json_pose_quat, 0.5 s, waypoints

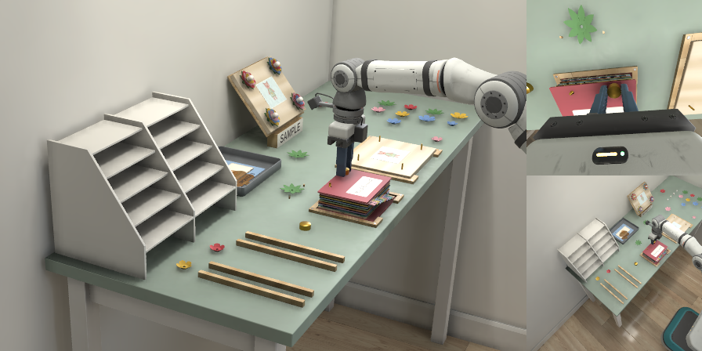R 723 -209 63, 0 0 -100, -6 -100 0, 24. Base. Camera 153 1552 823, 37 -84 -39, -91 -41 3
{"arm": {"position": [0.723, -0.209, 0.063], "rotation": [0.001, -1.000, 0.028, -0.001], "gripper": 0.024}, "base": [0.000, 0.000, 0.000]}

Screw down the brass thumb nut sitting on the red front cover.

{"arm": {"rotation": [0.001, -0.999, 0.036, 0.000], "gripper": 0.039}}
